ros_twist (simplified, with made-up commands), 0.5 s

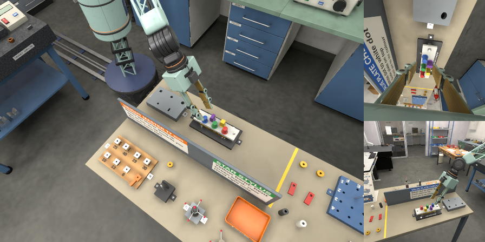R 375 -1059 135, 32 -36 -88, 76 65 1, 58. Base. Camera 204 -1533 930, 7 49 -87, 96 -26 -6

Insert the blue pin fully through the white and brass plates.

twist: {linear: {x: -0.031, y: 0.037, z: 0.104}, angular: {x: 0.00, y: 0.00, z: 0.00}}
gripper: {position: 0.070}
cmd_vel: {linear: {x: 0.000, y: 0.000}, angular: {z: 0.000}}
